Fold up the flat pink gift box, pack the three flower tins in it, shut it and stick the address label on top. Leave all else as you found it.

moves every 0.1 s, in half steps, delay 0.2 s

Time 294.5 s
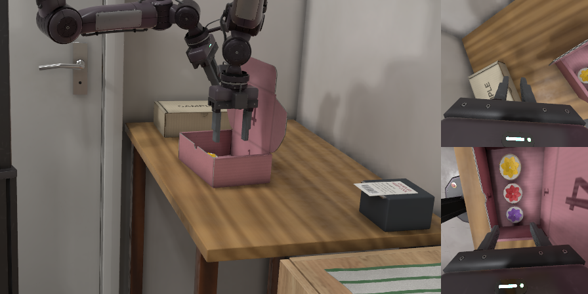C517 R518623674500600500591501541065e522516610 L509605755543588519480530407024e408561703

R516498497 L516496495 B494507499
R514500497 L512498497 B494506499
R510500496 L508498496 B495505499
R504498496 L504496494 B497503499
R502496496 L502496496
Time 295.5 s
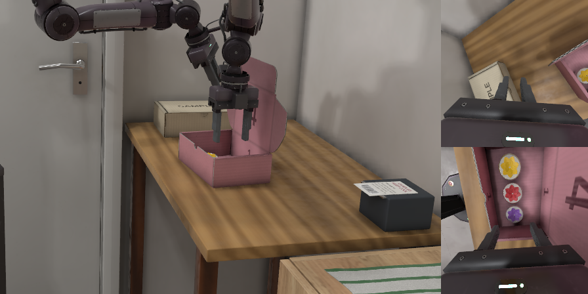C517 R518623674500600500591500541065e515515610 L509605755543588519480529407024e405559706

R496498498
hold
hold
hold
R502458490 L501486488500512508500
R509422478498502500500 L501474476499524514500
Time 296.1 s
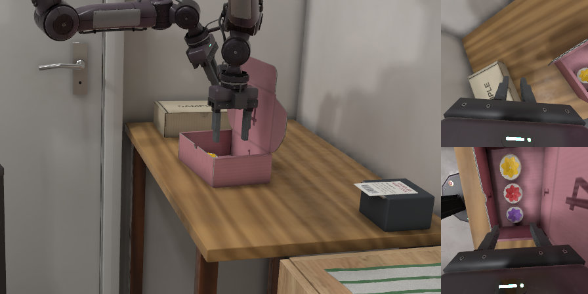C517 R518623674500600500591500542065e515515610 L509605755543588518480529407024e405559706

R518412467 L503470472499528516500
R522420455496502502461 L501474472501530518500
R526422451 L503474472501530518500
R528424451496500502500e516448461 L503474472499528518500
R536428458e511430475 L503474472499528518500
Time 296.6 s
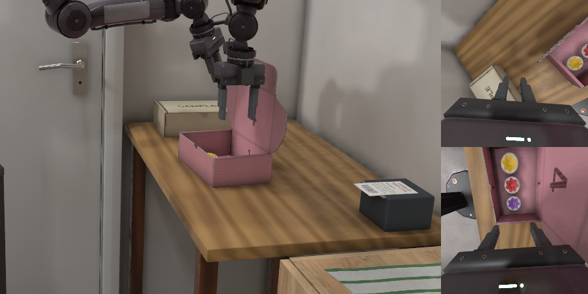C517 R521605668500600498591501540065e520506602 L510600750535593511458526413024e414557705

R546434468496502500500e506422492 L503476474499528516500
R561458491496502500500e501452516 L503476474499528516500
R571486518496502500500e492488548 L503480472499528518500
R573516530 L509484472499528518500
R563534531498500500500 L513490471499528518500
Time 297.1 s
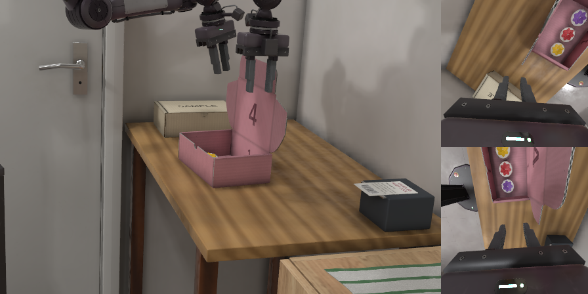C517 R534588659499600496592503539030e523490595 L511593743521598503432516428024e427552701

R533526518498500500500 L513496471499528518500
R508506504 L513500471499528516500
L514504469499528516500
L513506471499526516500
L507502484500516510500
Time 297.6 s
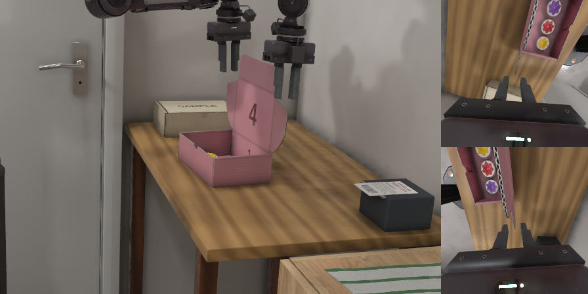C517 R547593665498600493592504539026e521493607 L516592736504600498414503450024e438544702

hold
hold
hold
hold
R496498498
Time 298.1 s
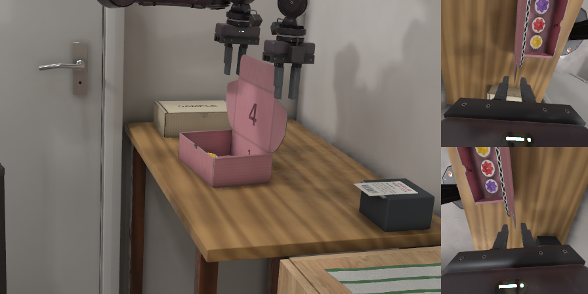C517 R547593665498600494592504539026e521493607 L518593732496600498408495461024e442539704

R496500498 L496498494
L494498494
hold
hold
R496530498500494500488 L494528498502500498490
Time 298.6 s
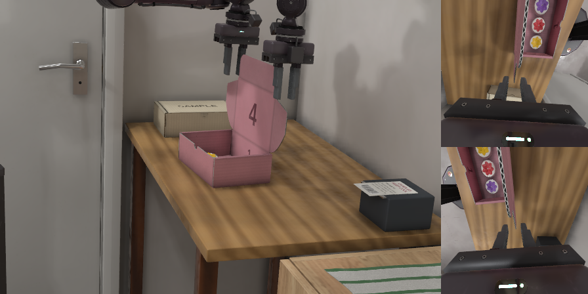C517 R547593665498600494592504539026e521493607 L518593732496600498408496461024e441539704

R496556496502488500474 L492554498502498498476
R496540496 L490542502
R498510500500498498500 L496510500
hold
L496496496
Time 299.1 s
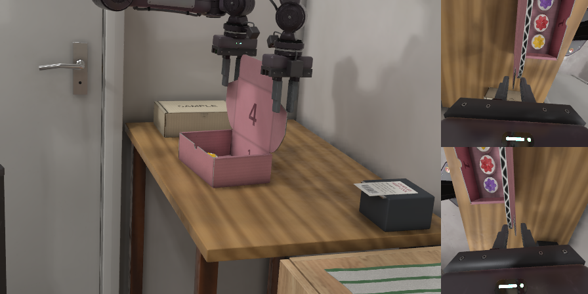C517 R547601665499600494590504544026e520497608 L517601732496600499408496460016e439541706

hold
hold
Le502502498
Le498508492
Le496508492
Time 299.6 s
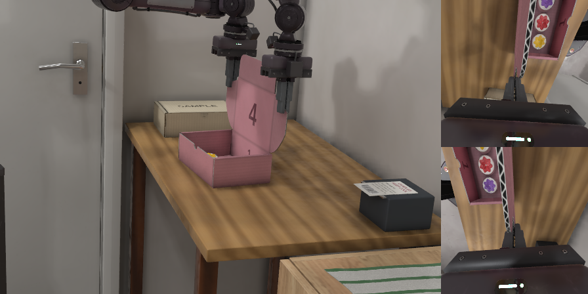C517 R547601665499600494590503543002e520497609 L517601731497600499408497460002e439541706

Le496506492
R492498496500510500500 L492496496500488500500
R488498493500524500500 L488496493500474500500
R484498493498532500500 L486498491500466500500
R484498495498534500500 L486498491500464500500
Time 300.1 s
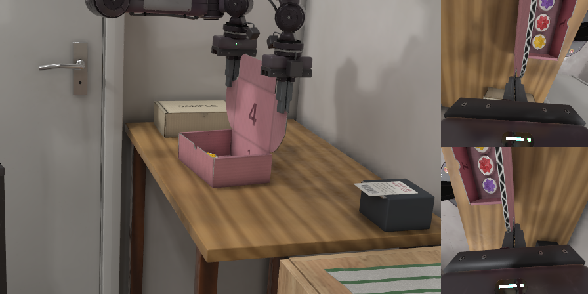C517 R547601665499600494591503541002e520497608 L517601731497600499410497457002e436545702

R486498495500532500500 L487496489500464500500
R486498495500532500500 L489496489500466500500
R484498497498534500500 L489498489500466500500
R484498499498534500500 L489498489500464500500
R484498499500532500500 L489496487500464500500
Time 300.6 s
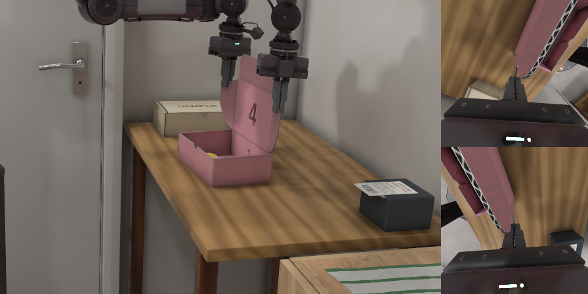C517 R544601663498600494599503511002e521499606 L514601729497600499429497430002e433549699

R484498499500532500500 L491496488502466500500
R484498501498534500500e496500510 L487498485502466496500
R484498501498534500500e497494514 L483500483502464490500
R496498500500500500500e496502506 L496498500500500500500
hold
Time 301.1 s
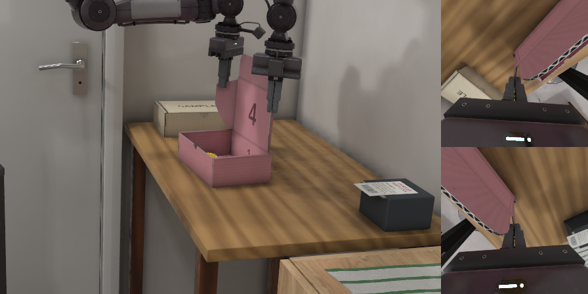C517 R540601664496600494598503479002e521500604 L511601726498600500456499410002e429553695

R502498500
hold
hold
R494498496502500496500 L494498498502500498500
R483498489507500486500 L484500491507500486500
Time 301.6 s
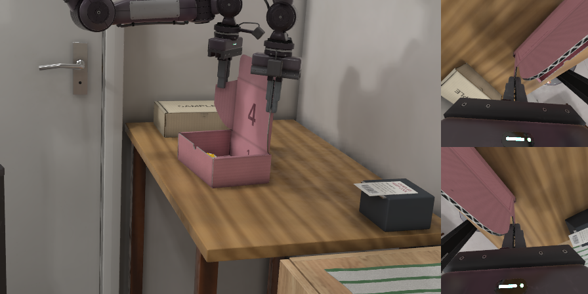C517 R540601664496600493598503479002e521500605 L511601726497600499456498410002e429553695

R471502485511502475500 L473502487511498477500
R465504484513510473500 L469504482511492475500
R465506488513518477500 L471506483509484476500
R472506495513526485500 L479508485503476482500
R478508501512530493500 L487508487499472486500
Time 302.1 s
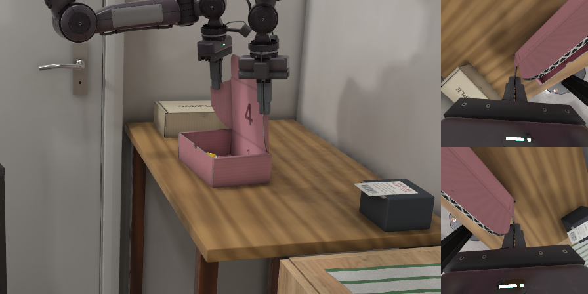C517 R535602661512599500596489476002e523500595 L507602724513599506458510410002e417560691

R482508503512532495500 L491508488498470490500
R482506503512534497500 L491506486496470492500
R482502505512534499500 L491504486494468492500
R482502505512532499500 L491502486494468494500
R484502505512532501500 L493502486494470494500
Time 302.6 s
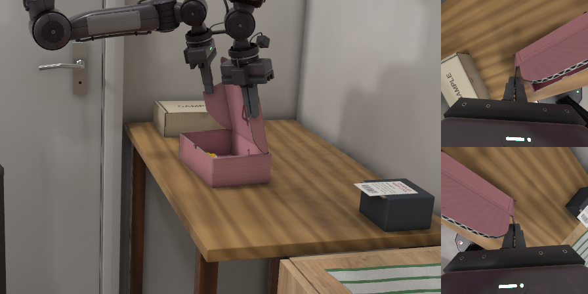C517 R530604661522597506584484449002e522504591 L503604720524596511485515402002e404564690

R486502507510532500500 L495502488492472496500
R488502507510532500500 L499502488492472496500
R490502507510530502500 L499502488492470496500
R490502509512530503500 L499500488492470496500
R490502509512532501500 L499500486492470494500
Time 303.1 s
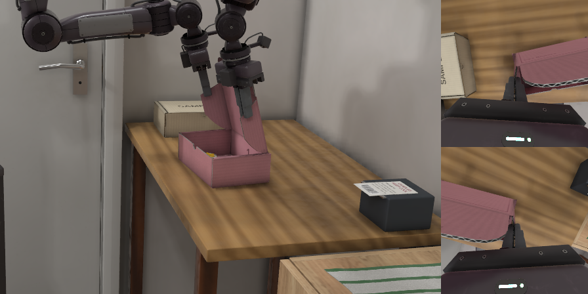C517 R526605663524597508564491424002e522508590 L502605716527596512514508401002e400564689

R488500509512532501500 L499500486492470494500
R488504507512528497500 L497504488494474492500
R482514501513516485500 L489512489503484482500
R476522493515506473500 L479520489509494472500
R473526489516500467500e494518494 L473524489514500469500
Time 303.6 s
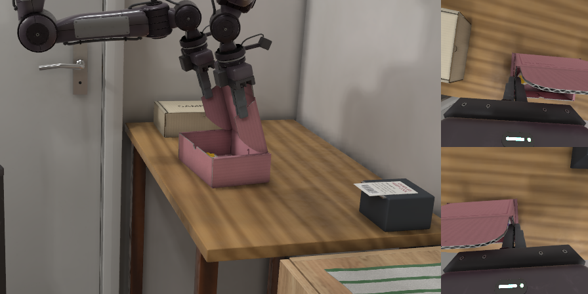C517 R524605665526596511539500408002e521512590 L503605713530594513541500409002e397565689

R473528489516500467500 L475526489516500467500
R476530493516500467500 L478530491514500467500
R480530493514500469500 L482530491513500471500
R488518493507500480500 L490516494509500482500
hold
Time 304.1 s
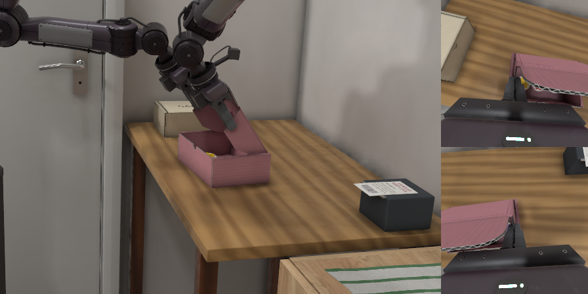C517 R517613663552582523537502407002e519517589 L497613711556579525543498410002e376563697

L500498498
hold
L498498498500500500516
hold
hold
